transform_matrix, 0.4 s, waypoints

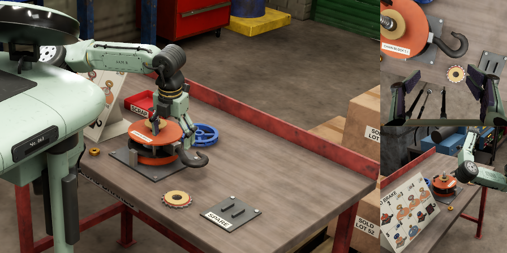R 556 -131 164, 16 2 -99, 3 -100 -2, 98. Base. Camera -751 -965 1009, 76 45 -46, 53 -84 5
matrix: 0.987 0.031 0.157 0.556 0.028 -0.999 0.020 -0.131 0.157 -0.016 -0.987 0.164; gripper: 0.098
base: 0.000 0.000 0.000

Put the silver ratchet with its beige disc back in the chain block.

matrix: 1.000 -0.007 0.017 0.510 -0.007 -1.000 -0.001 -0.186 0.017 0.001 -1.000 0.062
